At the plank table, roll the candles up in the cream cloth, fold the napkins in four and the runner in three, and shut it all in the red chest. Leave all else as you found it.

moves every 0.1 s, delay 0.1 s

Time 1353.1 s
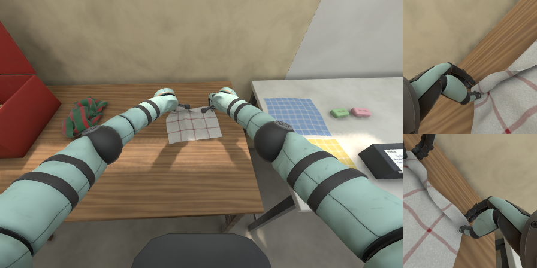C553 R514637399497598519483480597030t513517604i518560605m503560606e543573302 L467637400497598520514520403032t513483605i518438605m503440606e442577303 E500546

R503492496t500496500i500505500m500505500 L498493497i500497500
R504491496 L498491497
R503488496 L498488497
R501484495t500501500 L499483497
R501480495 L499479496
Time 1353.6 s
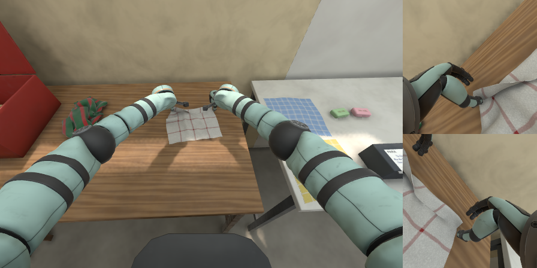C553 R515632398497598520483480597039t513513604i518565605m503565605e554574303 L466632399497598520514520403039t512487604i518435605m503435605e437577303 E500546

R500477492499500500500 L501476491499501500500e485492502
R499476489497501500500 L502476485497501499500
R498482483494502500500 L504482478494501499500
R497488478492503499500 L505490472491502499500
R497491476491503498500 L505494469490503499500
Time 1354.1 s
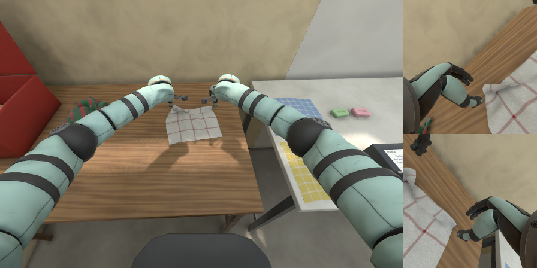C552 R515622392498599512486488598038t513514604i518565605m503565605e564573304 L467622390498599512512512401039t512487604i518435605m503435605e426575302 E500546

R496493477490503499500 L505494470491502499500
R496494482492503499500 L504496476493501499500
R497496487494502499500 L504497483494501499500
R499497492 L502498491
hold
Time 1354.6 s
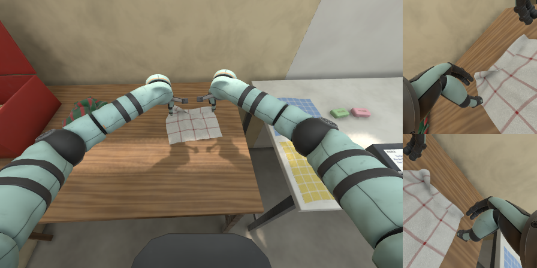C552 R513620383500600500490500600038t513514604i518565605m503565605e566572304 L469621379500600501510501400039t512487604i518435605m503435605e421577300 E500546

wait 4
R500499498
hold
hold
R500498498
hold
hold
R499507500500499500500 L500506499
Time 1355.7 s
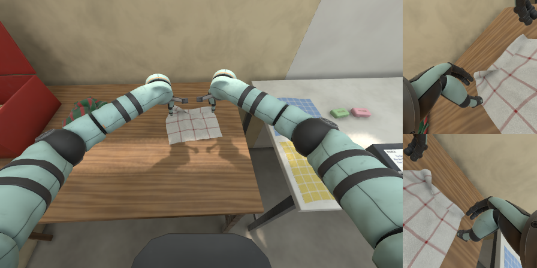C552 R513620383500600500490500600038t513514604i518565605m503565605e565572304 L469621379500600500510500400039t512487604i518435605m503435605e421577300 E500546

R497517502500498500500 L500516499500499500500
R495524504500497500500 L500523500500497500500
R494526505501497500500 L500525500500497500500
R495521504501498500500 L499521500500498500500
R497515502 L500514499e505503500
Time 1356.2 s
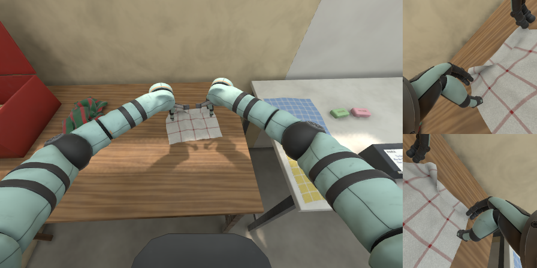C553 R511632385500600500486500599038t513514604i518565605m503565605e557575303 L469632380500600500513500401039t512487604i518435605m503435605e425581299 E500546

R499511499 L500510498501499500500e504501501
R501509498 L500509499
R501506498 L500506499
R500504498500499500500 L500503498
L501501498
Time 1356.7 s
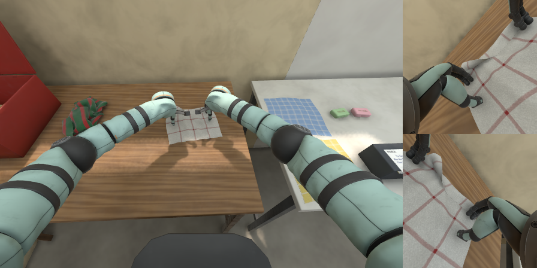C553 R510638386500600500485500599038t513514604i518565605m503565605e553577302 L469638380500600500515500401039t512487604i518435605m503435605e425582299 E500546

R501498498
hold
hold
L500498499
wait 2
R502498497
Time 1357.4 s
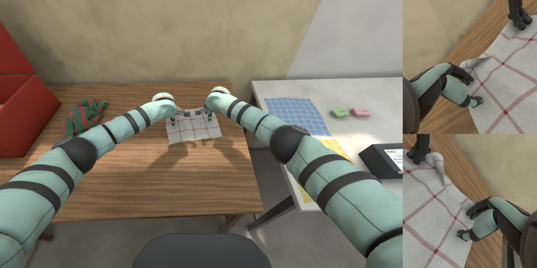C553 R510638386500600500485500599038t513514604i518565605m503565605e553577302 L469638380500600500514500401039t512487604i518435605m503435605e426582298 E500546

hold
hold
R500497498
hold
R500499498 L500499499
R501500498 L500501499
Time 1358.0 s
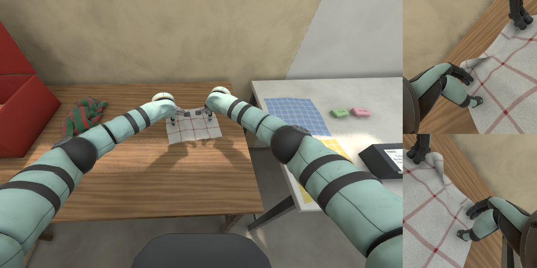C553 R510639386500600500485500599038t513514604i518565605m503565605e553577302 L469639380500600500514500401039t512487604i518435605m503435605e426582298 E500546

R501501498 L501502498
R501502497 L501503498
R501503497 L500504499t501499500
L500504499
Li500501500
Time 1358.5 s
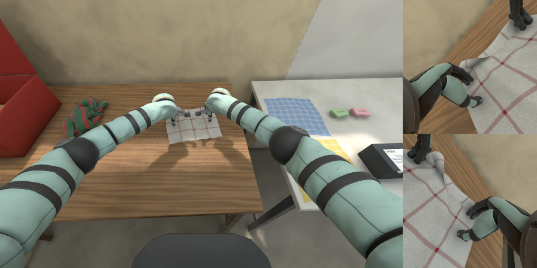C552 R510639387500600501485499599038t513514604i518565605m503565605e552577303 L469639381500600501514501401039t512486604i518434605m503435605e426583300 E500546

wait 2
Rt500504500i500495500m500495500 Lt501495500i500505500m500505500
hold
Ri500495500m500495500 L500503499
Rt500504500i500495500m500495500 Li500505500m500504500
Ri500495500m500495500 Lt501496500i500505500m500504500
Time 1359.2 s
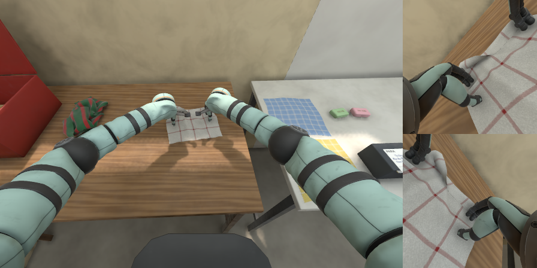C552 R510639387500600501485500599031t513517604i518562605m503560605e552577303 L469639381500600501514501401032t512484604i517438605m503440605e426583300 E500546

Rt500504500i500494500m500495500 Li500505500m500504500
Rt500504500i500494500m500495500 Lt500496500i500505500m500504500
Rt500504500i500494500m500495500 Lt500496500i500506500m500504500
Rt500504500i500494500m500495500 Lt500496500i500506500m500504500
Rt500504500i500494500m500495500 Lt500496500i500506500m500504500
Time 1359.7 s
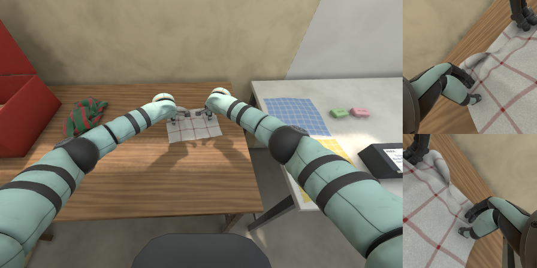C552 R510639387500600501485499599020t513521604i518555606m503552605e552577303 L469639381500600501514501401023t512480604i517444606m503446605e426583300 E500546

Rt500504500i500494500m500495500 Lt500495500i500506500m500504500
Rt500505500i500493500m500495500 Li500506500m500504500
Rt500505500i500493499m500495500 Lt500495500i500506500m500505500
Rt500505500i500498499m500495500 Lt500495500i500507499m500505500
Rt500505500m500495500 Lt500495500i500502499m500505500
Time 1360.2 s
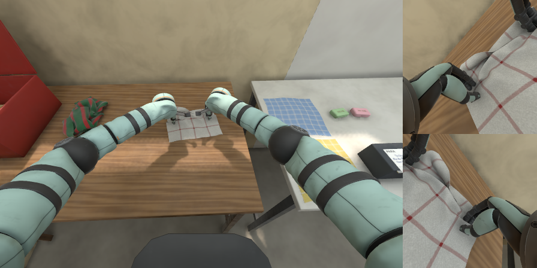C552 R510639387500600500485500599006t513527605i518547605m503545605e552577303 L469639381500600501514501401010t512475605i517451606m503452605e426583299 E500546

Rt500505500m500495500 L499504498499500500500t500495500m500505500
Rt500505500m500495500 L499504499t500494500m500505500
Rt500506500 Lt500494500m500505500
Rt500503499m500499499 Lt500493500i500499501
R501504499t501514495i499493498m501495497 Lt501493498i500502500m500502499
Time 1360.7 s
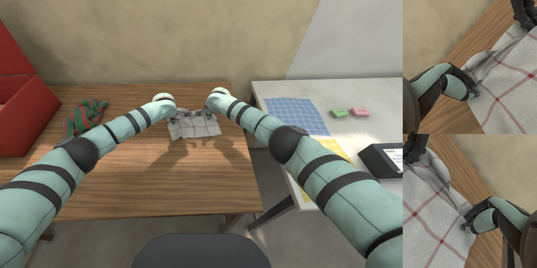C552 R510639387500600500485500599003t513529606i518549605m503541606e552577303 L469639381500600500514500401004t513471606i517451605m503458606e426583300 E500546

Rt502524490i499486495m501491495 L500504500t502482493i500510496m501506497
Rt503529487i499483493m501489495 Lt503473488i499517493m501509495
L499503500t504473487i499517492m501510495
R500503499
L499503499
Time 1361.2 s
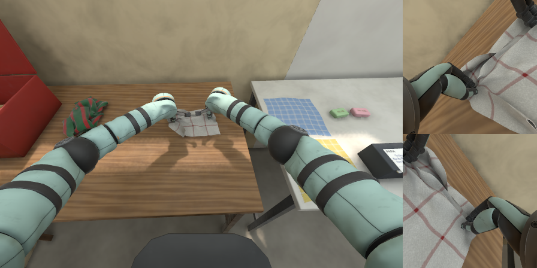C552 R510639387500600500485500599000t513532605i514545604m504539605e551577303 L469639381500600500514500401000t513466604i517455604m503459605e426583300 E500546

Rt503528486 L499504499
Rm501490494
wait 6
R501504499
hold
hold
R500503499
hold
hold
hold
R501499499 L499500499
R501495499 L499496499
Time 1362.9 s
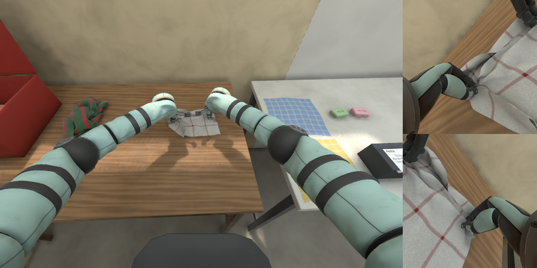C552 R510639387500600500485500599000t514532605i514545604m503539605e552577303 L469639381500600500514500401000t513466604i517454605m503459605e426583299 E500546

R500491498 L500492499
R500488497 L500488498
R501487497 L500487497
R501488497 L500489498
R501493498 L500493499
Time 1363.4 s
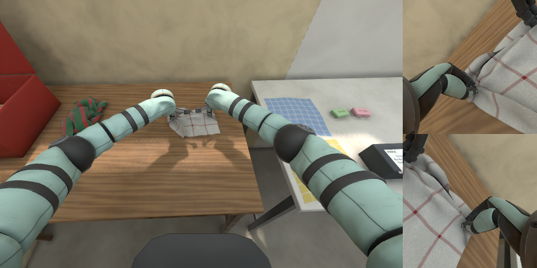C552 R510634386500600500485500599000t514532605i514545604m503539605e556576303 L469634380500600500514500401000t513465604i517454605m503459605e425581299 E500546

L500497499
hold
hold
R501490497 L500491498
R501482497 L500483498
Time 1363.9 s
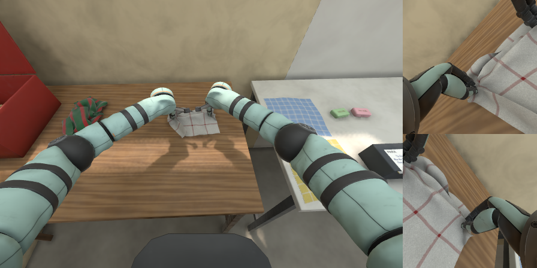C553 R510632386500600500485500599000t514532605i514545604m503539605e557575303 L469632380500600500514500401000t513465604i517454605m503459605e424581299 E500546

R501478498 L500478499
R501475498 L500475499
R500473498 L500473499
R501472499 L500472498
R501472499 L500472498
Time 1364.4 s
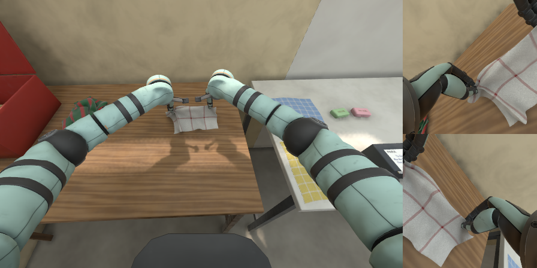C553 R510619386500600500485500599000t514532605i514545604m503539605e561571304 L469619380500600500514500401000t513465604i517454605m503459605e421576300 E500546

R500472498500500501500 L500473499500499500500
R501472498 L500473499e500486505
R501474498 L500474499e499486505
R501479498 L500478499
R501485499 L500485498
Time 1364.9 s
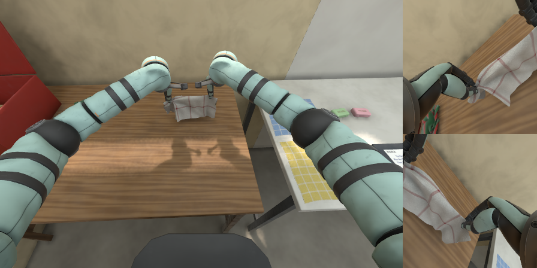C553 R510606386499600500485500599000t514532605i514545604m503539605e563566306 L469606380500600500515500401000t513465604i517454605m503459605e420570303 E500546

L500491499
R500497498
hold
L501499498
hold
